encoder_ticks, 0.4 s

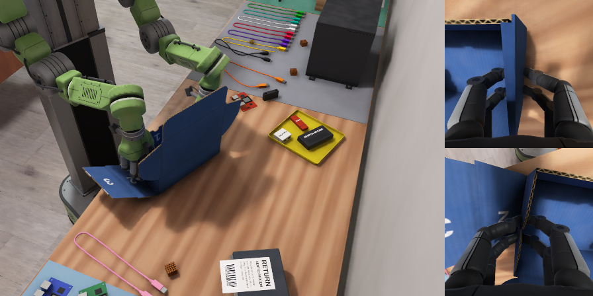R joints -8 -10 58 59 51 -136 -41, 500 -137 45, 1 1 -100, -17 98 1, 0, tips 18 2 141, 18 14 144, -18 6 142, -18 -6 142. L joints -7 -5 43 70 61 -134 -31, 496 98 25, 1 -19 -98, 1 98 -19, 10, tips 19 12 142, 18 -14 142, -18 -13 142, -18 13 142. Torso joints 755. Base. Camera 1150 -503 891, -47 51 -72, 71 70 3
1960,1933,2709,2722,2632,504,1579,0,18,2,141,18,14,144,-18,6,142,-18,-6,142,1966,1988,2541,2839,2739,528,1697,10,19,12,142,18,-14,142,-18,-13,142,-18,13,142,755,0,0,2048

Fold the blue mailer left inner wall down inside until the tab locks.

1958,1934,2691,2729,2615,522,1564,0,18,20,129,18,-22,122,-18,-22,123,-18,22,123,1993,1989,2532,2833,2767,541,1671,0,19,-6,133,18,14,127,-18,15,127,-18,-17,126,754,0,0,2048
